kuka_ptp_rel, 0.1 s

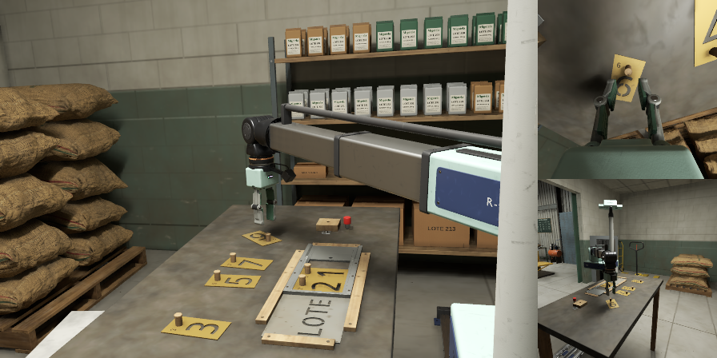R joints -45 93 203 238 0 -93 162, 686 635 67, 0 0 -100, -89 45 0, 34. Torso joints 620. Camera -523 276 447, 94 27 -22, 26 -96 -6

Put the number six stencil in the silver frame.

PTP_REL {A1 0.02, A2 -0.04, A3 0.1, A4 0.1, A5 0.03, A6 -0.08, A7 0.04}
